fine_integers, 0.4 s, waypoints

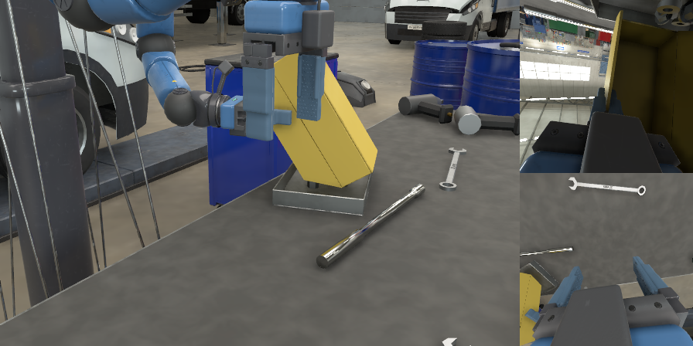R 683 -216 276, 0 0 -100, 0 -100 0, 94. L 457 164 173, 95 31 -2, -31 95 1, 8. Camera 969 -695 411, -52 78 -34, 83 56 0
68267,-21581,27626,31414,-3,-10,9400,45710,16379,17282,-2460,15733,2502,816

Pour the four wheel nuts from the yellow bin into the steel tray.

68278,-21566,27623,31416,-2,-5,9400,45562,16266,17206,-2438,15675,2546,34
